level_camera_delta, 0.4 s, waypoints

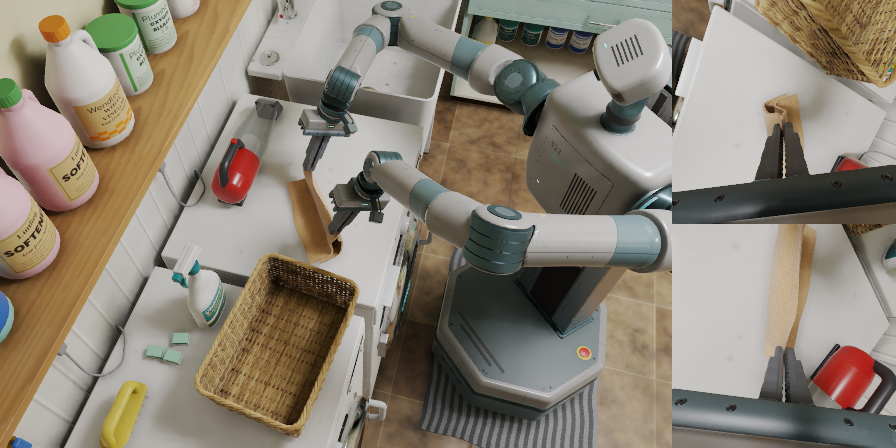R -107 1239 983, -36 91 -20, -87 -40 -29, 5. L -39 1239 787, -42 91 0, -87 -40 -28, 5. Camera 2183, -3 84 54, 100 3 0

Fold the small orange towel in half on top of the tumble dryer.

R550552516500500500495 L550552516500500500495
